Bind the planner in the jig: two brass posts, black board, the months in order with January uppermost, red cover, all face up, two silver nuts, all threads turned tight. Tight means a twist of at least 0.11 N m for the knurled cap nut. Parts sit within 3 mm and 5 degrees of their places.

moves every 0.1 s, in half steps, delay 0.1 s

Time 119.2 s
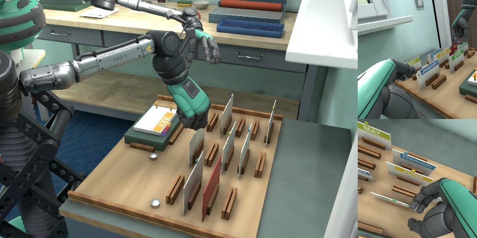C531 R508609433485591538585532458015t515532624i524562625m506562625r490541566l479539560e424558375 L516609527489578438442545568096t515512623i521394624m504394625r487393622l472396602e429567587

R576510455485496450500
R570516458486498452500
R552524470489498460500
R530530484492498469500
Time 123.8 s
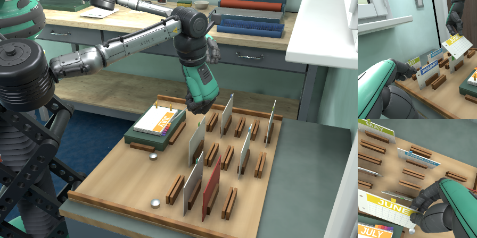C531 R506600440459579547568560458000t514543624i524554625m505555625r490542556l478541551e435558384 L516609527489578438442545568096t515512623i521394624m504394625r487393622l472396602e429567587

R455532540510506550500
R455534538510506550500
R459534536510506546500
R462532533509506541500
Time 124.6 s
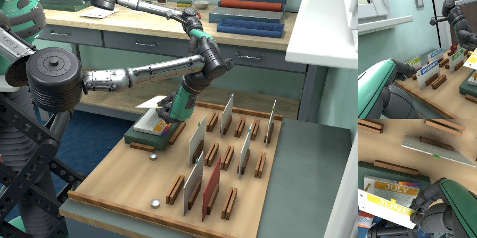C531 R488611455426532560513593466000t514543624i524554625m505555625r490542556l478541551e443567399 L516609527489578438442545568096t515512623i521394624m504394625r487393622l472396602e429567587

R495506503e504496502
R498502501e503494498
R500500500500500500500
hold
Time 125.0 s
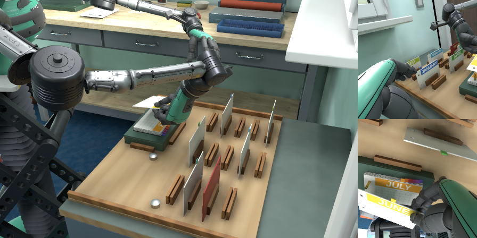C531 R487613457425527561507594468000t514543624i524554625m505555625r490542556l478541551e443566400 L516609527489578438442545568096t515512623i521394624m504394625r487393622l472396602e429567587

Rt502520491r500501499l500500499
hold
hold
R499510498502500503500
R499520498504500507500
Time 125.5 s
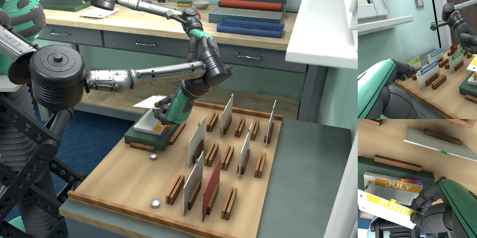C531 R487613457425526561507594468000t514543624i523554625m505555625r490543555l478541551e444566400 L516609527489578438442545568096t515512623i521394624m504394625r487393622l472396602e429567587

R500518500
R500512500
R500510500
R500508500
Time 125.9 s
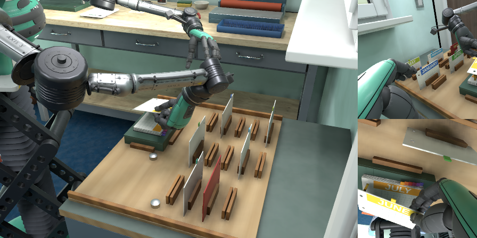C531 R487616456424523561504595470000t514543624i523554625m505555625r490543555l478541551e444567402 L516609527489578438442545568096t515512623i521394624m504394625r487393622l472396602e429567587

R500510500
R500514500
R498520501
R498520501
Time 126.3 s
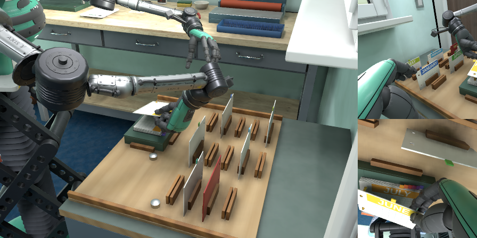C531 R487619456424523561504595469000t514543624i523554625m505555625r490543555l478541551e444568403 L516609527489578438442545568096t515512623i521394624m504394625r487393622l472396602e429567587

R500512500
hold
R499500498
hold
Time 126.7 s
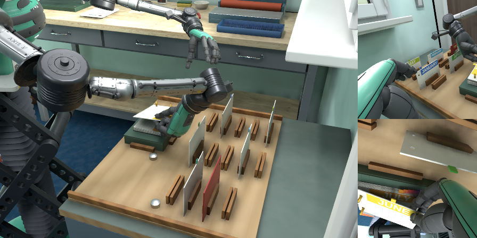C531 R487622456424523561504595470000t514543624i523554625m505555625r490543555l478541551e444569404 L516609527489578438442545568096t515512623i521394624m504394625r487393622l472396602e429567587

R500500500501500502500t501515494i498492497m500493497
Rt500505498i499497499m500497499
Rt500499500i500501500m500501500
Rt500499500i500501500m500501500
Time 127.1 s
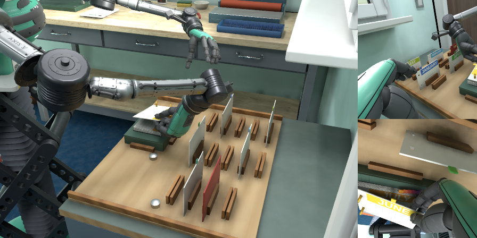C531 R487622456424522561504595470000t514542624i523554625m506555625r490543555l478541551e444569404 L516609527489578438442545568096t515512623i521394624m504394625r487393622l472396602e429567587

Rt500499500i500502500m500502500
Rt500498500i500502500m500502500
Rt500493500i500506500m500506500r500499502l500499501
Rt501493500r500497503l501497503
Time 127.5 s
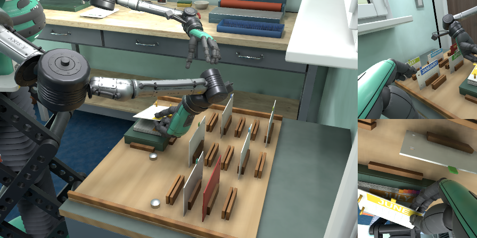C531 R487622456424522561504595470002t514540624i523557625m506557625r490543555l478541551e444569404 L516609527489578438442545568096t515512623i521394624m504394625r487393622l472396602e429567587

Ri500504500m500503500r500499505l500499504
Rm501500500r500499504l501499503
Rr500500506l501500505
R499498498499500498500t500499500i500499500
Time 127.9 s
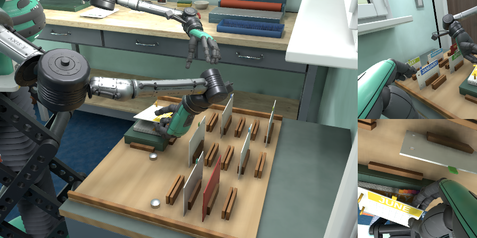C531 R487622456424522561504595470014t515533624i523562625m506562625r490541560l478539554e444569404 L516609527489578438442545568096t515512623i521394624m504394625r487393622l472396602e429567587

R497496499500500496500r500500504l500500503
R497494499500500496500l500500502
R497494495497500495500
R491496482497500492500
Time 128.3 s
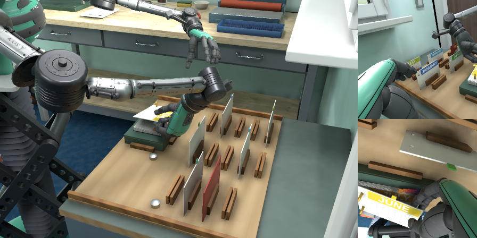C531 R486621456425524561506595469014t515532624i523561625m507561625r490541565l479539559e443569402 L516609527489578438442545568096t515512623i521394624m504394625r487393622l472396602e429567587

R486496471497500488500
R484496463496500486500
R485492462496498486500
R491476475493496478500
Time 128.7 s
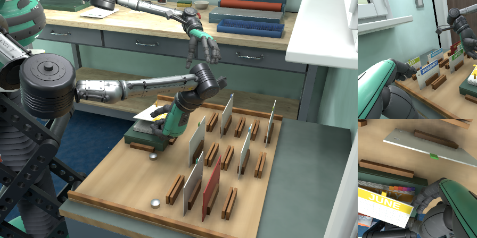C531 R484621451427532560514593467014t515532624i523561625m507561625r490541566l479539559e439568394 L516609527489578438442545568096t515512623i521394624m504394625r487393622l472396602e429567587

R499460491490496466500
R505448497488494455500
R512446497488494451500e478462457
R540458500488494451500
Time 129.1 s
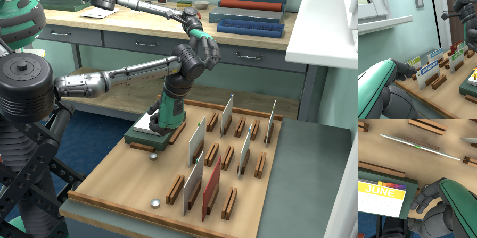C531 R484614447436553555537585461014t515532624i523561625m507561625r490541566l479539559e433563384 L516609527488578438442545568096t515512623i521394624m504394625r487393622l472396602e429567587

R574474505488492451500
R602486512489494453500
R616496515489494457500
R620500514491494459500
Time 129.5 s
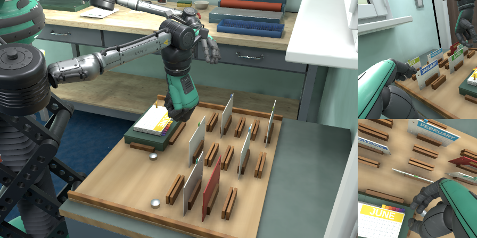C531 R499608447458578546566561457014t515532624i523561625m507561625r490541566l479539559e435559384 L516609527489578438442545568096t515512623i521394624m504394625r487393622l472396602e429567587

R619502513489496457500e535498544
R616502512489496457500e532496544
R619502513489496457500e531500549
R619504513489496457500e530504555
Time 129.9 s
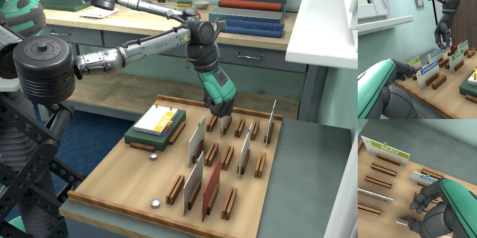C531 R526609449482591538583535456014t515532624i523561625m507561625r490541566l479539559e443559393 L516609527489578438442545568096t515512623i521394624m504394625r487393622l472396602e429567587

R617506514488496455500e527506558
R609512512490496454500e525510558
R595518509489496457500e518512555
R563526503492496465500
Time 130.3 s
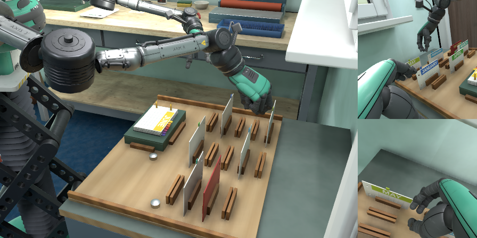C531 R552610452510595530591504458014t515532624i523561625m507561625r490541566l479539559e449560406 L516609527489578438442545568096t515512623i521394624m504394625r487393622l472396602e429567587

R533530500494498475500
R511524498498500485500
R502512499
hold
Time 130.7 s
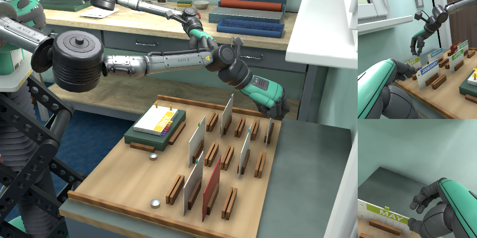C531 R562615452527593526590485460014t515532624i523561625m507561625r490541566l479539559e450563411 L516609527489578438442545568096t515512623i521394624m504394625r487393622l472396602e429567587

hold
hold
R500514500499500498500
R499530498497500499500
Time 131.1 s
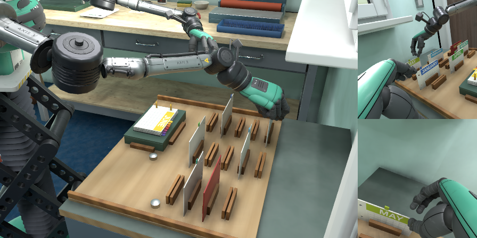C531 R562615452528592526590484460014t515532624i523561625m507561625r490541566l479539559e450563411 L516609527489578438442545568096t515512623i521394624m504394625r487393622l472396602e429567587

R499534498
R500528500
R498516501
hold
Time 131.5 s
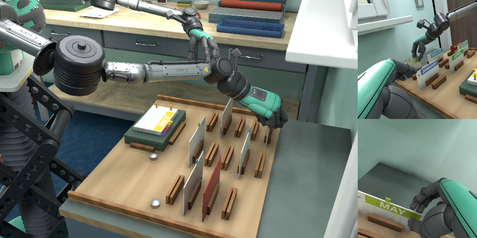C531 R562622452528593525590483460014t515532624i523561625m507561625r490541566l479539559e450566414 L516609527489578438442545568096t515512623i521394624m504394625r487393622l472396602e429567587

R500498500
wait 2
Rt500503500i500498500m500498500
Rt500505500i500496500m500496500
Ri500496500m500496500
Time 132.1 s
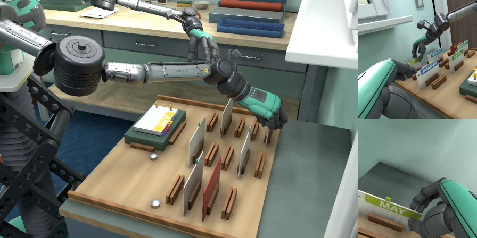C531 R562622452528593525590483460013t515533624i523561625m507561625r490541566l479539559e450566414 L516609527489578438442545568096t515512623i521394624m504394625r487393622l472396602e429567587

Rt500505500i500495500m500495500
Rt500504500i500495500m500495500
Rt500504500i500495500m500495500
Ri500495500m500495500
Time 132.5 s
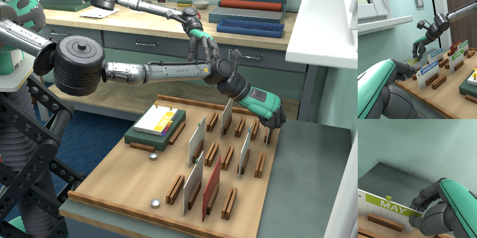C531 R562622452528593525590483460001t515539624i523555625m507555625r490541566l479539559e450566414 L516609527489578438442545568096t515512623i521394624m504394625r487393622l472396602e429567587

Rt501508497i499497498m499497498r500500499l500500499
R500496500t502517493i498494497m499495496r500500497l500500497
R500480500t503524489i498492495m499492494l501500497
R500460500t503521491i498490496r500500497
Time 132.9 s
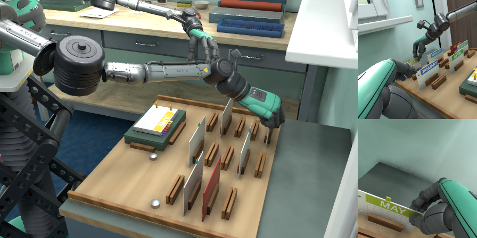C531 R562622452528593525590483460000t515540624i523553625m506553625r490541565l478539558e450566414 L516609527489578438442545568096t515512623i521394624m504394625r487393622l472396602e429567587

R499442498501498502500i498489495m499490495r500500497l501501498
R499428498503498505500l501501498
R501406497505500508500r499500497l500500498e509456485
R494394499507500515500i497490496l500500498e510448486
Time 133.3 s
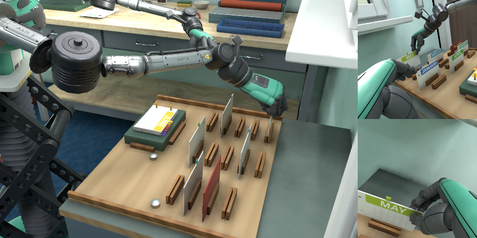C531 R562611452527593526591485461000t515542624i524553625m506554625r491541561l479540555e450562410 L516609527489578438442545568096t515512623i521394624m504394625r487393622l472396602e429567587

R468422501508502528500r500501497l500500498e508458486
R436462503511504543500e502474485
R419490503512504549500r500501498l500501498e498486485
R412504503511506552500
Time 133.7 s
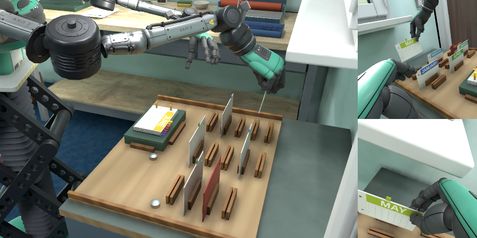C531 R554595452509594532591506458000t515542624i524553625m506553625r490541558l479540553e451553407 L516610527488578438442545568096t515512623i521394624m504394625r487393622l472396602e429567587

R409516503511506555500
R409518503512506554500r500501499l500501499
R409520503512506554500
R411522502511506555500
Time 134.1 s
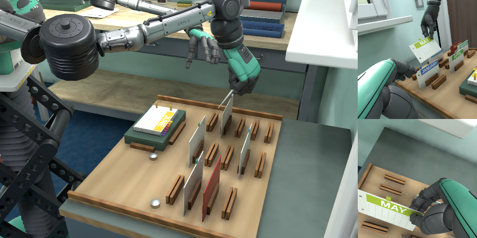C531 R534596453475588541580543457000t515542624i524553625m506553625r490542557l478541551e450553404 L516609527489578438442545568096t515512623i521394624m504394625r487393622l472396602e429567587

R412528503511506555500
R411532504511506552500e493518493
R409538503511508552500
R411540502510508553500
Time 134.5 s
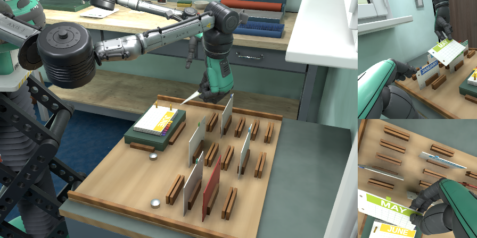C531 R514601455447568550555573459000t515542624i524553625m506553625r490542556l478542551e448557402 L516609527488578438442545568096t515512623i521394624m504394625r487393622l472396602e429567587

R418542502510506550500
R426540502510504546500
R437536502507504538500
R452528502506504529500e490516495
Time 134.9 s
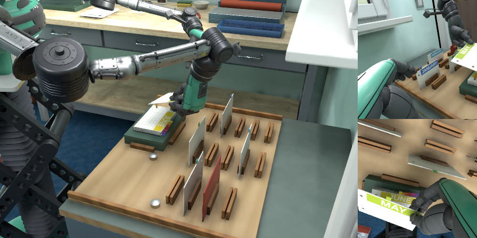C531 R495608456430541558524590464000t515542624i524553625m506553625r490542556l478542551e445564401 L516609527489578438442545568096t515512623i521394624m504394625r487393622l472396602e429567587

R466520502504504521500e494504494
R477512501501502513500e498500497
R488506500502500506500i497489495r499501500e499500498
R497502499
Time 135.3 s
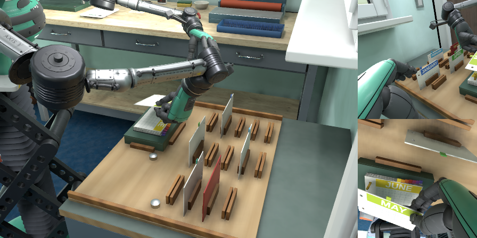C531 R487612457425527561508594467000t515542624i524553625m506553624r490542556l478542551e444566400 L516609527489578438442545568096t515512623i521394624m504394625r487393622l472396602e429567587

hold
hold
R497512499503498501500
R497524499
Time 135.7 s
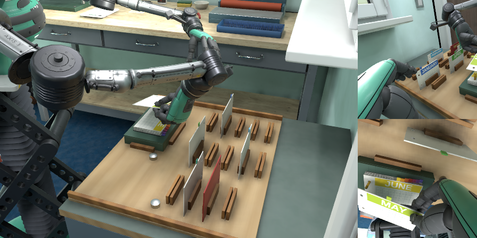C531 R487612457425526561507594468000t515542624i523553625m506553624r490543556l478542551e444566400 L516609527488578438442545568096t515512623i521394624m504394625r487393622l472396602e429567587

R497522499
R500514500
R500508500502500499500
R498508501
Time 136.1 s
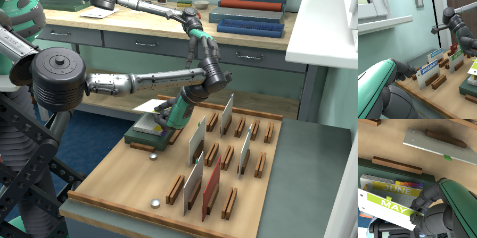C531 R486617456424525560507595469000t515542624i523553625m506553624r490543556l478542551e443567401 L516609527489578438442545568096t515512623i521394624m504394625r487393622l472396602e429567587

R500510500
R500512500t502520491
R500516500
R498520501
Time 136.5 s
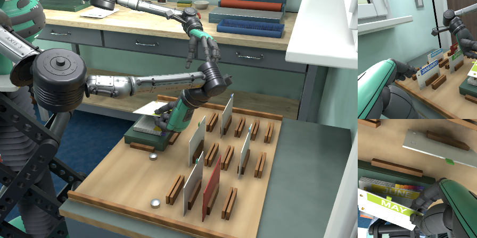C531 R486619456424525561507595470000t515542624i523553625m506553624r490543556l478542551e443568401 L516609527489578438442545568096t515512623i521394624m504394625r487393622l472396602e429567587

hold
R499504498
hold
hold
